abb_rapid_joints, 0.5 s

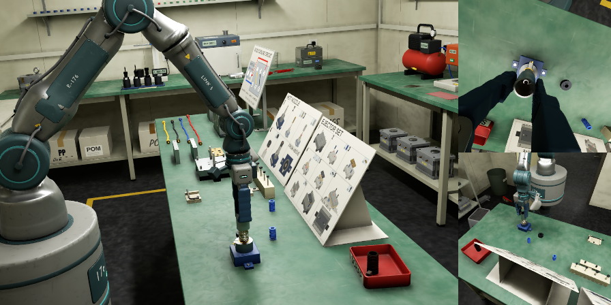R joints -16 37 111 0 33 8, 523 138 129, -1 0 -100, -13 99 0, 34. Torso joints 247. Base. Camera 475 -1077 684, 2 95 -30, 100 -4 -7
MoveAbsJ [-15.6,36.9,110.7,0.2,32.6,7.8], vmax, fine, tool0;
g_MoveTo 33.7;
Set_torso [246.9];
Set_base [0.0,0.0,0.0];

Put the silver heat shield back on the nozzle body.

MoveAbsJ [-15.6,40.6,110.6,0.2,28.9,7.9], vmax, fine, tool0;
g_MoveTo 21.8;
Set_base [0.2,0.0,0.0];
